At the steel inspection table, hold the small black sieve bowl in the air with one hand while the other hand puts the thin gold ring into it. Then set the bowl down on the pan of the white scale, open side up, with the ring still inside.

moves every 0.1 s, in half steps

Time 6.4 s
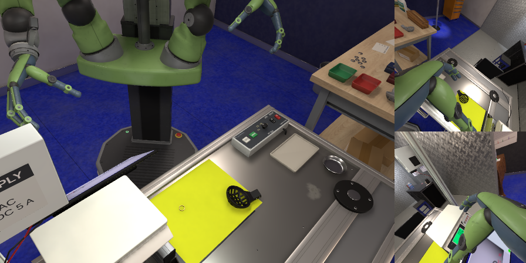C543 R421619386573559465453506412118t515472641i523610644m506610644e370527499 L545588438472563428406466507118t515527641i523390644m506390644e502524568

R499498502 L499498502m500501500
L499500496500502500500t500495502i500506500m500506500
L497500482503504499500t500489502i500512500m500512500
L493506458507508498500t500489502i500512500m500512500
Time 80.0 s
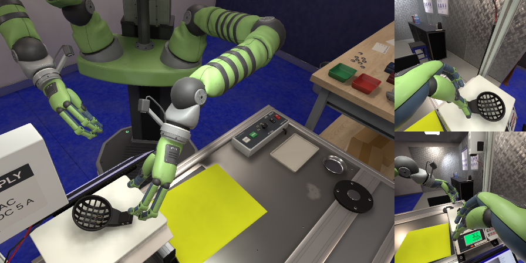C543 R443633386565575491515475404021t514523647i523559644m506559644e355544478 L476636339446583486474500597057t515495646i523424644m506423644e557590449

L525418508e508470515
L523434508e505478510
L517452506
L509474505
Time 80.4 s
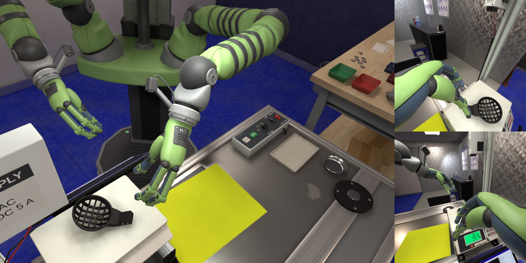C543 R443633386565575491515475404021t514523647i523559644m506559644e355544478 L479626340446583486474500597057t515495646i523424644m506423644e559585452

hold
hold
hold
hold
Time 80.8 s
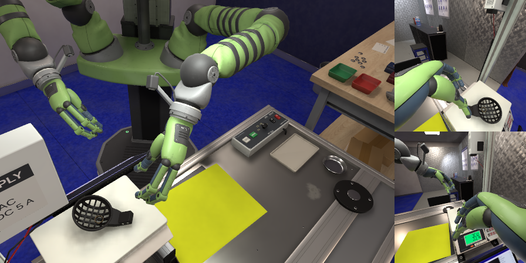C543 R443633386565575491515475404021t514523647i523559644m506559644e355544478 L479624340446583486474500597057t515495646i523424644m506423644e559585452

hold
hold
hold
hold
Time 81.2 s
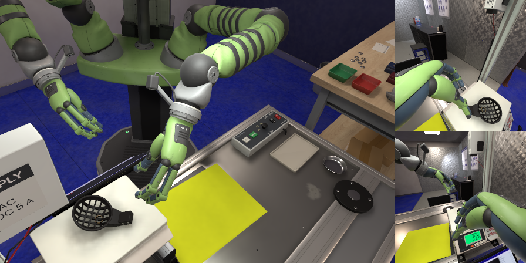C543 R443633386565575491515475404021t514523647i523559644m506559644e355544478 L479624340446583486474500597057t515495646i523424644m506423644e559585452

hold
hold
hold
hold
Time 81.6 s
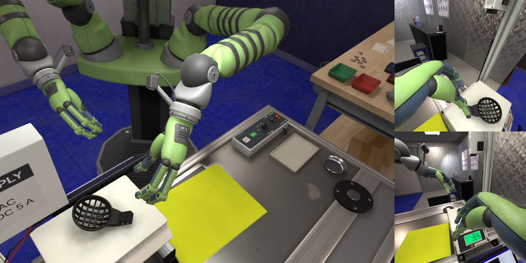C543 R443633386565575491515475404021t514523647i523559644m506559644e355544478 L479624340446583486474500597057t515495646i523424644m506423644e559585452

done
